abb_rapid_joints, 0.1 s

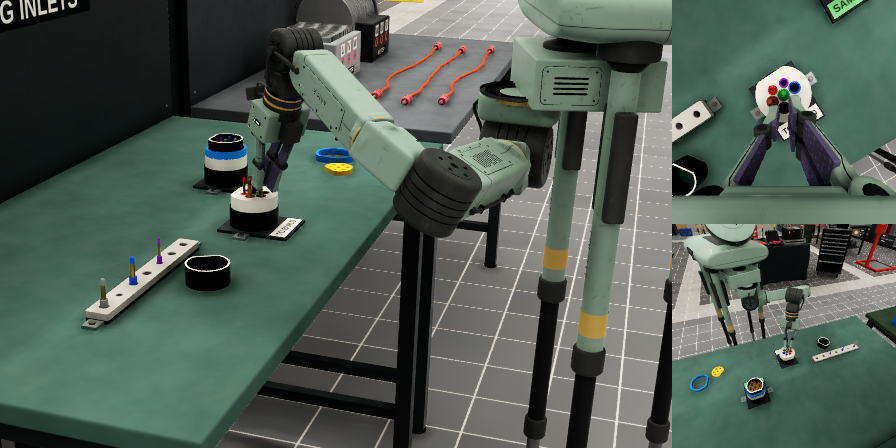R joints -68 93 63 123 75 91 -7, 644 -14 946, 22 -27 -94, -78 -63 0, 11. Torso joints 586. Base. Camera 546 1578 1460, -1 -94 -35, -100 1 2
MoveAbsJ [-67.8,92.8,62.8,122.7,74.7,90.6,-7.3], vmax, fine, tool0;
g_MoveTo 11.0;
Set_torso [585.5];
Set_base [0.0,0.0,0.0];

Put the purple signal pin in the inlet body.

MoveAbsJ [-67.6,93.3,62.3,122.3,74.1,90.9,-7.3], vmax, fine, tool0;
g_MoveTo 10.4;
